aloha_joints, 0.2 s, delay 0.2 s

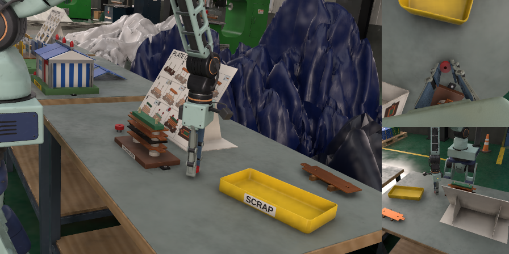R joints 21 49 21 106 -33 31 -109, 507 -36 25, 0 -1 -100, -76 -65 0, 28. Torso joints 402. Base. Camera -79 -934 457, 51 81 -29, 86 -51 9
[0.369, 0.856, 0.375, 1.848, -0.574, 0.543, -1.895, 0.20, 0.402, 0.000, 0.000, 0.000]

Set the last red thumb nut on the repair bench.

[0.369, 0.857, 0.374, 1.849, -0.576, 0.540, -1.897, 0.49, 0.402, 0.000, 0.000, 0.000]
